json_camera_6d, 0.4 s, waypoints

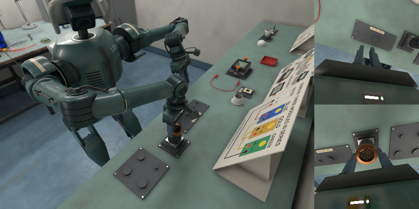R 72 96 744, 4 75 66, -56 56 -61, 59. L 139 -109 894, 32 81 48, -52 58 -63, 18. Base. Camera 671, -3 -75 -66
{"right": {"position": [0.072, 0.096, 0.744], "rotation": [0.828, 0.345, -0.441, -0.559, 0.561, -0.611], "gripper": 0.059}, "left": {"position": [0.139, -0.109, 0.894], "rotation": [0.790, 0.050, -0.611, -0.521, 0.579, -0.627], "gripper": 0.018}, "base": [0.000, 0.000, 0.000]}

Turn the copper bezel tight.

{"right": {"position": [0.072, 0.097, 0.744], "rotation": [0.079, 0.652, -0.754, -0.996, 0.077, -0.038], "gripper": 0.053}, "left": {"position": [0.139, -0.109, 0.894], "rotation": [0.790, 0.050, -0.611, -0.521, 0.579, -0.627], "gripper": 0.018}, "base": [0.000, 0.000, 0.000]}
